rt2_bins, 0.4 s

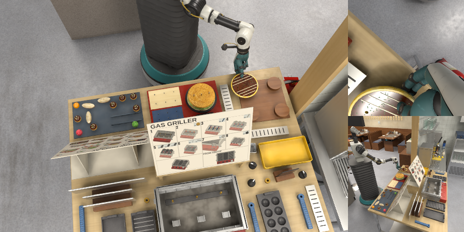R 603 -334 39, 57 -63 -52, -35 39 -85, 5, tips 16 38 123, 23 58 124, 7 57 125, -10 40 61, -21 40 54. Base. Camera 701 -1223 1538, -19 32 -93, 88 47 -2

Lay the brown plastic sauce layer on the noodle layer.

0 127 128 142 91 94 131 255 128 129 128 127 127 128 128 127 128 128 129 126 127 129 125 128 128 128
